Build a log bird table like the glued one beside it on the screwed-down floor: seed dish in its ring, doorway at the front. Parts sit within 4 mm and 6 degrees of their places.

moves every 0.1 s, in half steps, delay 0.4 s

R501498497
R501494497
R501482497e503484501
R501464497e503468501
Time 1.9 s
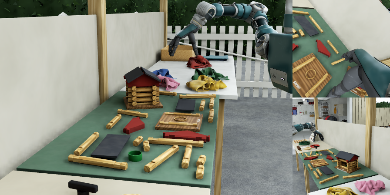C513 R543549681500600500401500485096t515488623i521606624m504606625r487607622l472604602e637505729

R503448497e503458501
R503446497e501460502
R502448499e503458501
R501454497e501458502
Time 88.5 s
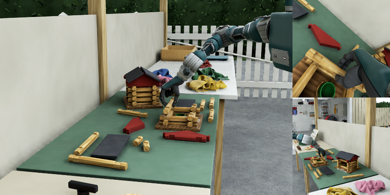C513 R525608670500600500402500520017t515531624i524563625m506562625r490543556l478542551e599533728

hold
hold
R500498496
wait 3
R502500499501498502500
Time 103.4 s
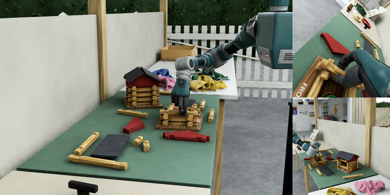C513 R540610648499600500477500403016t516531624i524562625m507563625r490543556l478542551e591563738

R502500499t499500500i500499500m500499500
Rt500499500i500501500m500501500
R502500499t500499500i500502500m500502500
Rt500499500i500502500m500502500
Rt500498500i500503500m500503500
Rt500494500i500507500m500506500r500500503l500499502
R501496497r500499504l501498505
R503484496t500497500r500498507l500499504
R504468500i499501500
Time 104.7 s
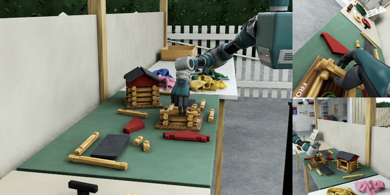C513 R540608648499600501477500403033t515523625i524571626m507571626r490541562l478540555e591562739

R548502615502444499500r500499501
R548510615502436499500r500499501
R547514613502430499500l500499501
R547516613501428497500
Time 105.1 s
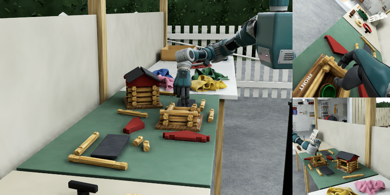C513 R545600661499600501492500400033t515523625i523571626m506571626r490541565l478540557e599551749

R548518615501428497500
R548518615502426499500
R549518614502426499500
R549518614502428499500
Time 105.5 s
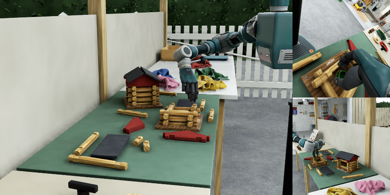C513 R554602684499600500537501407033t515523625i523571626m506571626r490540566l478539559e607542754

R550522616503432496500
R548522615504438498500
R544524608504446498500
R541528596504458498500
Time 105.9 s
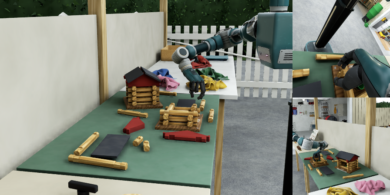C513 R563605707499600499577501436033t515523625i523571626m506571626r490540566l478539559e612536757

R531532567504476498500
R519530538502490499500
R509518513
R504506503
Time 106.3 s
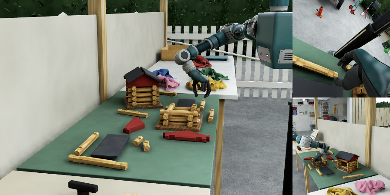C513 R572610730499600499596500472033t515523625i523571626m506571626r490540566l478539559e617529759

R502500499
hold
hold
hold
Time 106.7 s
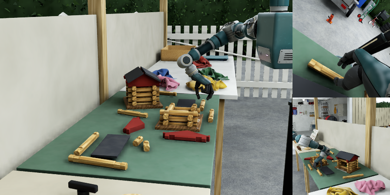C513 R575615737500600500598500479033t515523625i523571626m506571626r490540566l478539559e618529759

hold
R504498496
hold
R504498498
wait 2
R497510504t500503499i500498499m500499499
